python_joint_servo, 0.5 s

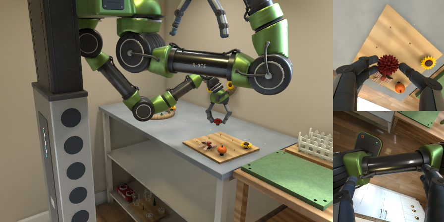R joints 60 79 129 -1 112 1, 173 -374 1350, -1 1 -100, 48 -88 -1, 126, tips 0 -75 146, 12 74 147, -12 74 147. L joints -24 31 94 22 -90 151, 601 -58 922, 0 0 -100, 50 -86 0, 41, tips 0 30 146, 12 -28 147, -12 -28 147. Torso joints 546. Base. Camera -362 -985 1371, 55 78 -30, 82 -58 1
right.servo_j([1.048, 1.378, 2.251, -0.018, 1.947, 0.010])
right.gripper.move(0.126)
right.move_thumb(0.000, -0.075, 0.146)
right.move_index(0.012, 0.074, 0.147)
right.move_middle(-0.012, 0.074, 0.147)
left.servo_j([-0.420, 0.536, 1.633, 0.385, -1.563, 2.637])
left.gripper.move(0.041)
left.move_thumb(0.000, 0.030, 0.146)
left.move_index(0.012, -0.028, 0.147)
left.move_middle(-0.012, -0.028, 0.147)
torso.move(0.546)
base.move(0.000, 0.000, 0.000)

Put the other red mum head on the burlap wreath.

right.servo_j([1.049, 1.377, 2.251, -0.017, 1.948, 0.010])
left.servo_j([-0.145, 0.470, 1.745, 0.498, -1.682, 2.513])
left.gripper.move(0.037)
left.move_thumb(0.000, 0.028, 0.146)
left.move_index(0.012, -0.026, 0.147)
left.move_middle(-0.012, -0.027, 0.147)
